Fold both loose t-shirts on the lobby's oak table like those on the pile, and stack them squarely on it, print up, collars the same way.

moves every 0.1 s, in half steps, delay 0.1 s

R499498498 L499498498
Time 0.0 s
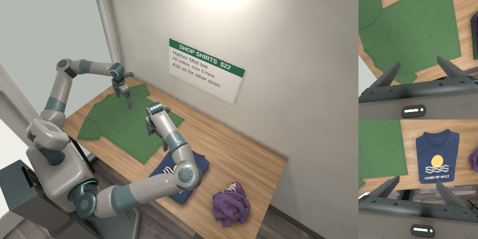C551 R477752410500600500566500425128e513697334 L415762493500600500567500426128e333708510

B500497505
B500489517
B500478533
B500469548
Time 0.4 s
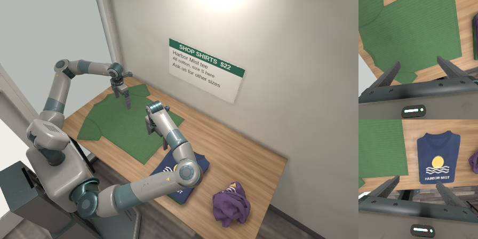C551 R477752412500600500569500427128e515697336 L412762493500600499569500428128e331708508

B500461559
L502496493 B500456566
B501455569
R499500498 B501457567
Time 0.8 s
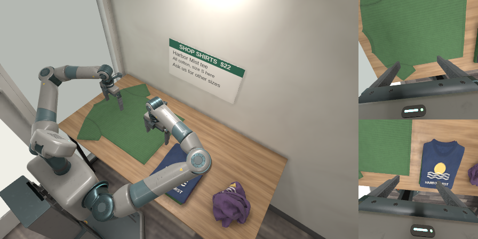C551 R476752418500600500579500439128e526697350 L400761488500600500580500439128e316708490

B501461561
B500467551
B500476538
B500487522
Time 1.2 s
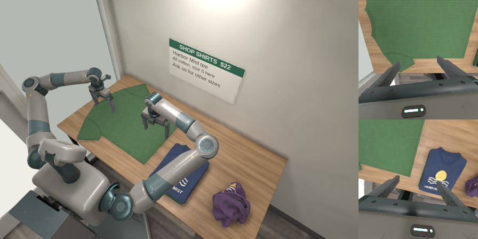C551 R474753425500600500589500454128e535697368 L387762480500600500589500455128e303708467

hold
hold
hold
hold
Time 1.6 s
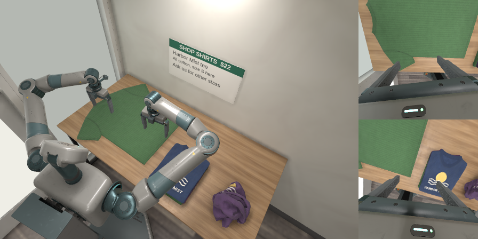C551 R473753427500600500591500458128e536697372 L383762479500600499591500458128e301708462

hold
hold
hold
hold
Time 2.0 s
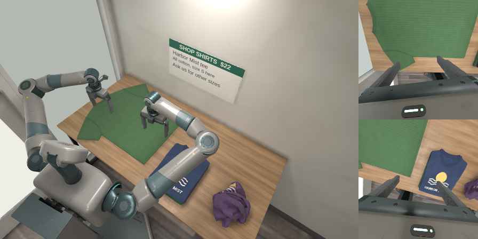C551 R473752427500600500591500458128e536697372 L383762479500600500591500458128e301708462

hold
R497504497500500500492 L496502495500500500492
R494510496502502499485 L491506493500500500485
R487520494 L482516492
R482530492504504499492 L474524488500502500492
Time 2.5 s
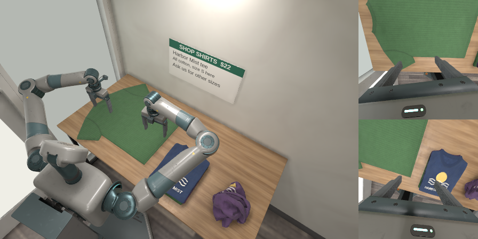C551 R473753427500600500591500458113e536697372 L383762478500600499591500458113e301708462

R473544491504506499500 L465534486
R468554489504508499493 L457542482500502500493
R463564486504508499500 L447550479
R460572485506510498492e489524528 L443556479500502500492
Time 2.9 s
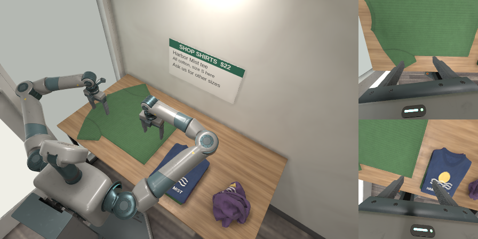C551 R470758426501600502590500456098e536699374 L379766477500600499591500458098e295712460

R456578485507510497500e487528533 L440562476
R454584485507510497493e482526537 L438568476500502500493
R452588486507510497500e476536545 L435570475
R452592486506510498492e473540549 L435574475500502500492
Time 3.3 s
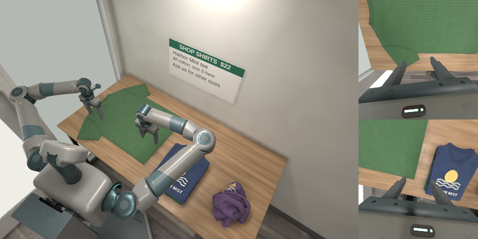C551 R463770425503600504587500451083e534703379 L370775474500600500590500457083e286718456

R452592486506508498500 L436574477
R456592487506508498493 L438576478500502500493
R459590488507506497500 L444574481
R462586491507506495492 L448572481501502502492
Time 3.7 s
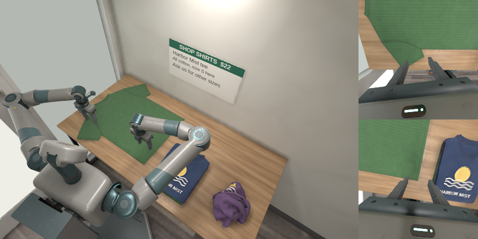C551 R455787423505600508584500446068e530709387 L358789470500600500590499456068e276724450

R467582493 L458568484
R472576493506504498500 L463566488
R477574496e476550533 L471566492e479518478
R480572497504502499495e476546528 L476568492502502499495
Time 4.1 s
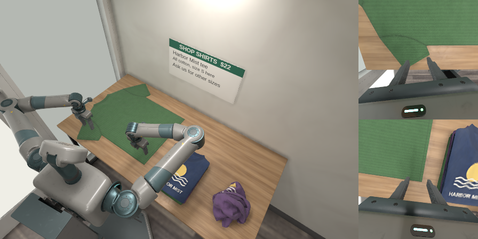C551 R449800422508599511582500443060e525718394 L350801468500600500589500455060e269730445

R482574498504500499500 L478570493e486518486
R483576500504500499500 L481574494
R485572501504500499500 L482568498500500500500
R487566500504500499495 L484566497500500500495
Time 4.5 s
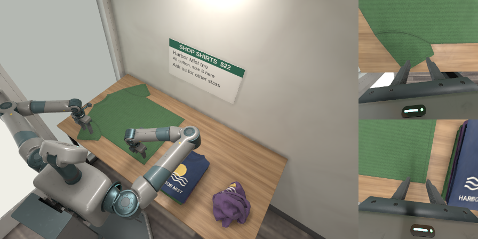C551 R446812422509599512582500443055e521725399 L347812467500600500589500455055e266733442

R491552499 L488552496
R493538498 L492538497
R497522497502500499500 L497522497
hold
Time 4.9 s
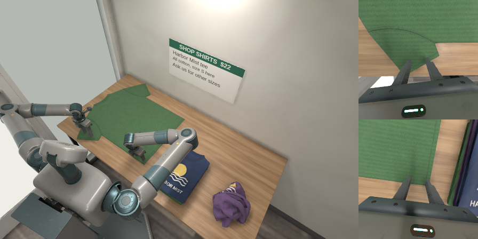C551 R444822422509599514582500443050e518733401 L344822467500600500589500454050e266736441

hold
hold
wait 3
R501496497 L500494496
hold
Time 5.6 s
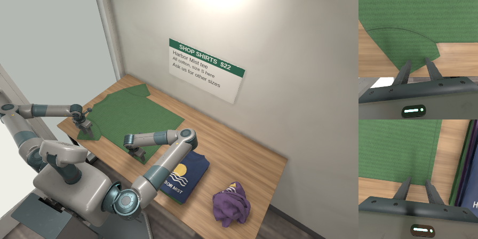C551 R444823422510599514582500443050e518734401 L344824467500600500589500455050e266736441

hold
hold
hold
R501502497 L501502497
R502508495 L501506497
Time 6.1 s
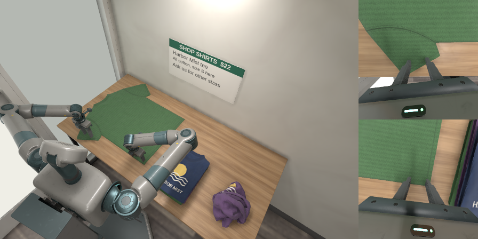C551 R444823422510599514582500443050e518734401 L344823467500600500589500455050e266736441

R502516495 L501516497
R502520495 L501522497
R503524497 L501526497
R503524497 L501526497
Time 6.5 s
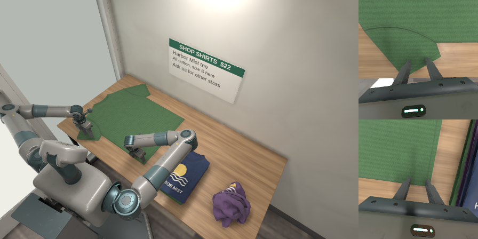C551 R444826422510599514582500443050e518735401 L344826467500600500589500455050e266737441

R503522497 L501522497
R502516495 L501516497
R502512495
hold
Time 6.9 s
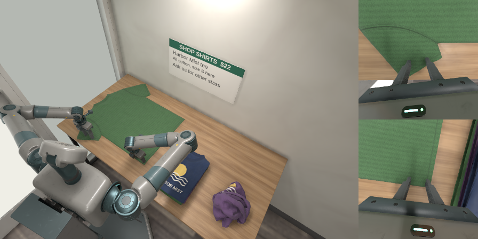C551 R444828422510598514582500443050e518738401 L344828467500600500589500455050e267738442

hold
R503508497 L501506497
R503504497500500500490 L499502498500500500490
R503502497500500500490 L499502498500500500490
hold
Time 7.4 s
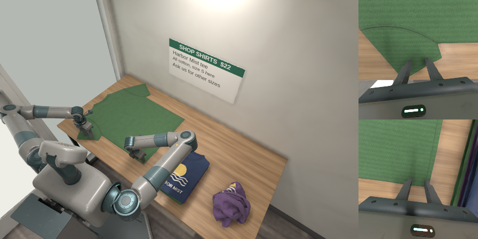C551 R444828422510598514582500443041e518738401 L344828467500600500589500455041e267738442

R501502497500500500504 L500502496500500500504
R501502497500500500497 L500502496500500500496
L500502496500500500490
hold
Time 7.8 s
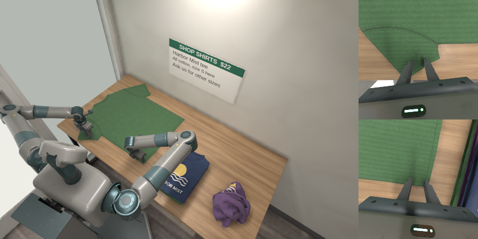C551 R444828422510598514582500443038e518738401 L344828467500600500589500454035e267738442

L499502496500500500503
R500504496500500500490 L499502496500500500496
R500504496500500500490
R500502496500500500504
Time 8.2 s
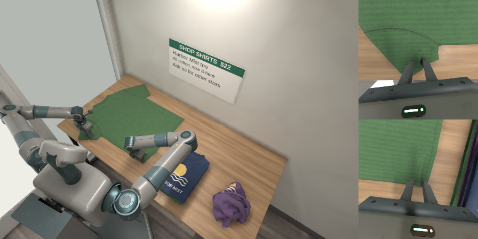C551 R444828422510598514582500443028e518738401 L344828467500600500589500454031e266738442

hold
R501504497500500500490 L500502496500500500492
R501504497500500500490
R501504497500500500504 L500502496500498500503
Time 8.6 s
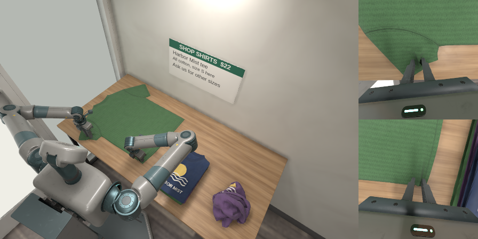C551 R444828422510598514582500443022e518738401 L344828467500600500589500454023e266738442

hold
L499502498
hold
R501502497500500500490 L499502498498500501490
R501502497500500500490 L499502496498500501490
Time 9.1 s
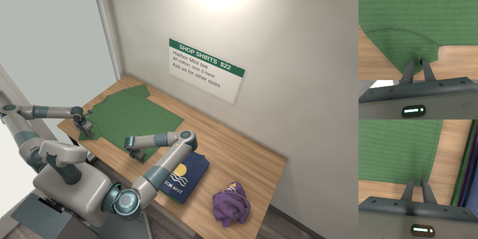C551 R444828422510598514582500443026e518738401 L344828467501600500589500455026e266738441

L499502496501500502490
R501504497500500500503 L499502496501500502503
hold
hold
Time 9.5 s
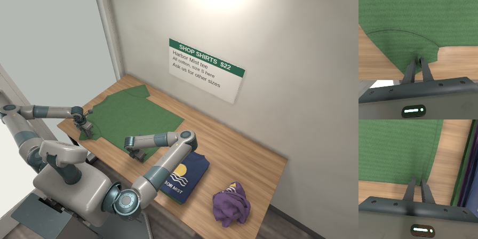C551 R444828422510598514582500443019e518738401 L344828467500600500589500455019e266738442

R501504497500500500492 L500502496500500500491
hold
hold
L499502498500500500503
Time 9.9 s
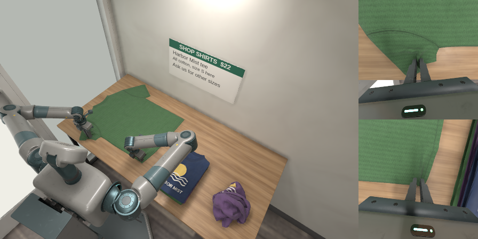C551 R444828422510598514582500443012e518738401 L344828467500600500589500455011e266738442

R503502497500500500494 L499502498500500500494
R503502497500500500494 L499502498498500501493
L499502496498500501495
hold
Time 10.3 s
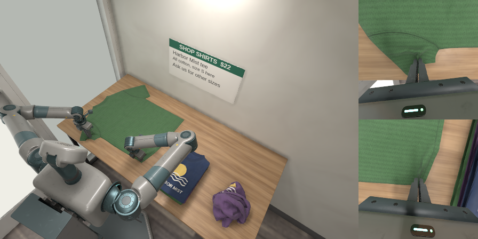C551 R444828422510598514582500443005e518738401 L344828467500600500589500455004e266738442

hold
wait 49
R504492499498500501500 L503486501
R504480500495500504500 L504468505
R506470504493500505500 L508452510
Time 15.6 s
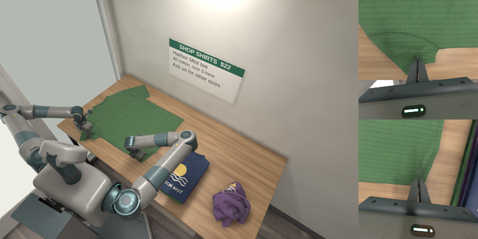C551 R444828422510599514582500443005e518737401 L344828467500600500589499455004e266738442

R507466508493500505500 L512444515501502502500e511480513
R510464509491500505500 L516440520e515476518
R511464513492500507500 L520438525
R515462516490500508500 L525436531498502501500
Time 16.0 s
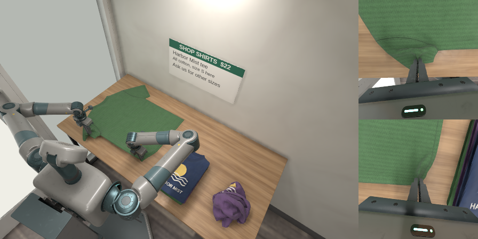C551 R445823423507599510582500443005e520734399 L346820470500600500589500454004e267735443

R516462520490500508500 L529436538
R519460523488500509500 L533436543498502501500
R521460528488500509500 L538436550
R525462531488500509500 L543438557499502503500
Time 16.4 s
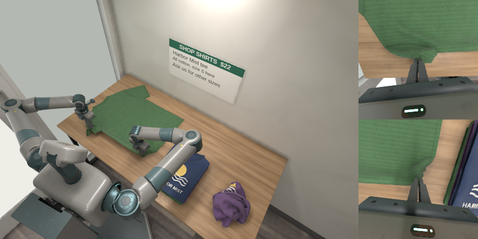C551 R448817426503600505582500443005e524730396 L350811476500600499589499454004e271732447

R525466533486500509500 L547442561
R529470536486500509500 L551450568e567472547
R532474539486500509500e506492493 L554456574501502502500e571474548
R533478543486500509500 L557464577
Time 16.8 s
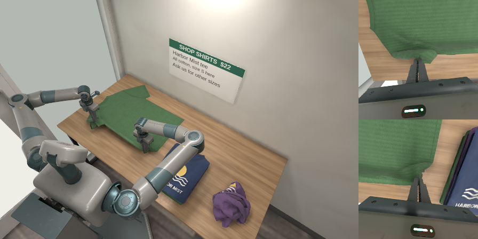C551 R452812432498600497582500443005e526728394 L357802486499600497588500453004e280728453

R534482545486500509500 L557472579500502500500
R534490545486500509500 L558484581500502500500
R534496545486500509500 L559494583500502500500
R533504543488500509500 L560504580501502502500
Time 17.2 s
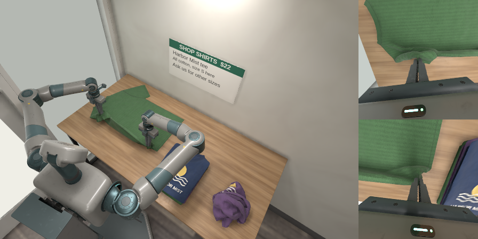C551 R457809440492599488582500443005e527728394 L367797500499600496588500452004e292726461

R533508541488500509500 L559514578501502502500
R532514539488500509500 L555524573501502502500
R531518537488500509500 L552532570e592516534
R528524534488500509500 L548540565500502500500e590518530
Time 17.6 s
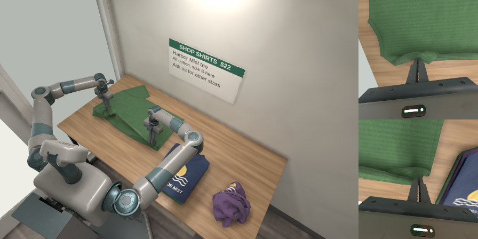C551 R462810448487597481582500443005e525731395 L376800513498600495587500451004e306727467

R525528531488500509500 L544546560
R523530528488500509500 L539550552501502502500
R520532525488500509500 L535552547
R519532521489500506500 L529554538501502502500
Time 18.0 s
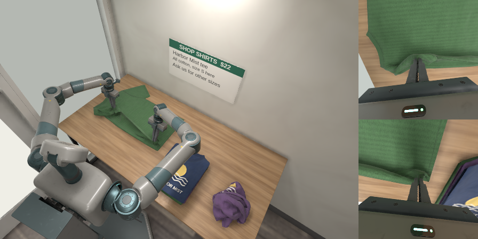C551 R466815453482595474582500443005e522736398 L383807523497600494587500450004e318730471

R513532518491500505500 L525554533
R512530515491500505500 L521552526
R511528511491500505500 L517550523502502499500
R509526507493500505500 L515546516
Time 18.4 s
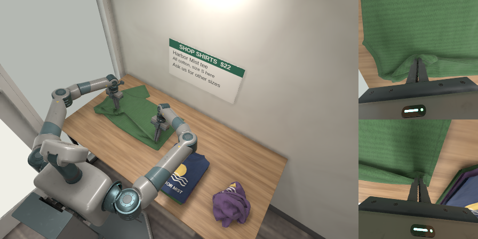C551 R468820456479593469582500443005e519741401 L387815528497600494586500450004e328735473

R508524503493500505500 L511540513500502500500
R505516502 L507526508
hold
hold
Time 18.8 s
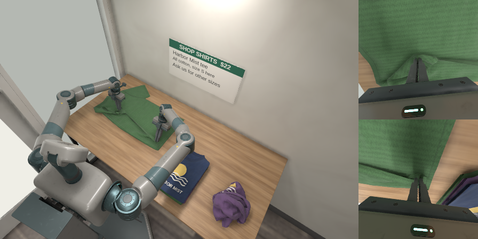C551 R470824458476591465582500443005e516745402 L389823531497600494586500449004e333739474

hold
hold
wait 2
L500498496
R500498494 L498498494 B501500500
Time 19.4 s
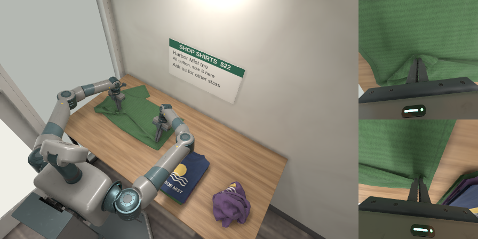C551 R470824458476591465582500443005e515745403 L389823531497600494586500449004e333739474

R497498493 L497498493 B503500500
R496498489 L494498489 B504499500
R493500488 L493498488 B505499500
R492500484 L492498484 B507499500
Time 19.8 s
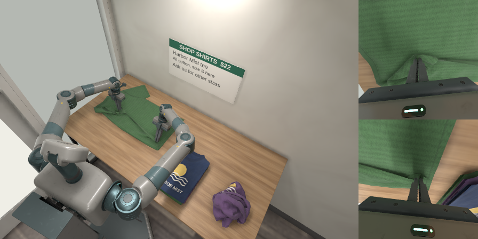C551 R470824458476591465582500443005e516745403 L389823531497600494586500449004e333739474

R490498480 L488496481 B508499500
R488498479 L488498479 B509498500
R486498475 L486498475 B510498500
R485498471 L486496473 B511498500
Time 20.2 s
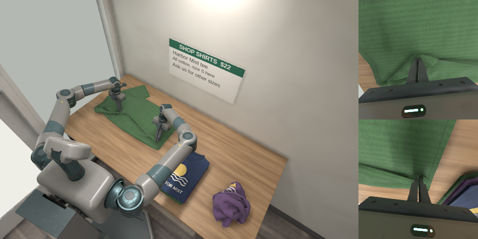C551 R470824458476591465582500443005e519745405 L389823532497600494586500449004e331739477

R484498470e510496492 L482496470 B512498500
R482498468 L480496469 B513498500
R479498467 L479496467 B514498501
R478500465 L478498465 B515498501
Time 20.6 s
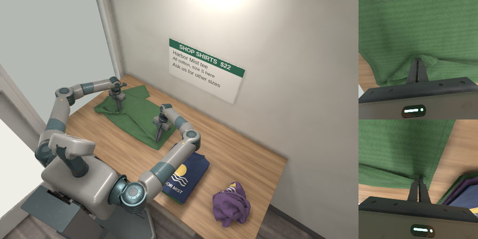C551 R470824459476591466582500443005e525745407 L389823532497600494586500449004e329738480

R478500464 L478498464 B515497500
R477500462 L478498464 B516497500
R478500459 L477496462 B516497500
R476498460 L477496462 B517497500
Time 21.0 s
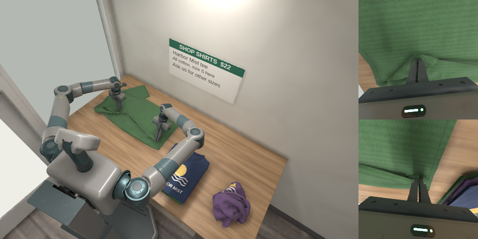C551 R470824459476591465582500443005e530744411 L389823532497600494586500449004e326738484

R474498460 L474498460 B517497500
R474498459 L474498460 B517498500
R476498458 L474498459 B516498500
R476498458 L474498459e468496489 B516497500
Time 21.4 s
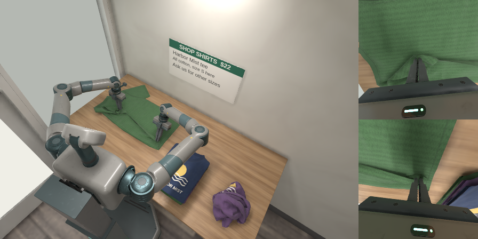C551 R470824459476591465582500443005e536745416 L389823532497600494586500449004e323738488

R476498460 L474496459e468492489 B516497501
R476498460 L476498460 B516497501
R477500462e505500496 L477498462 B516497500
R478498464 L478498464 B516497500
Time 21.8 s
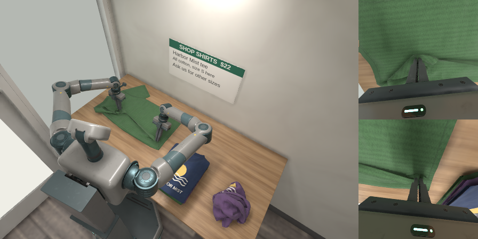C551 R470824459476591465582500443005e542745420 L389823532497600494586500449004e321736492

R480498463 L478496465 B515498500
R480498465 L479498467 B514498500
R481498467 L479498467 B512498500
R482498468 L482496468 B512498500
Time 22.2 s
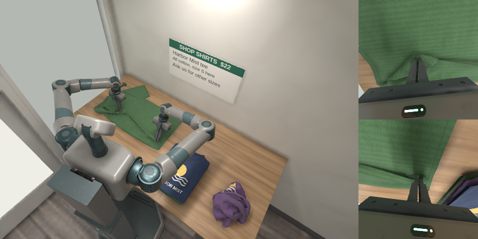C551 R470824459476591465582500443005e547744425 L389823532497600494586500449004e319736495

R482500470 L484496470 B511498500
R484500474 L486498473 B510498500
R487500477 L488498479 B508498500
R488498479 L488498479 B508499500
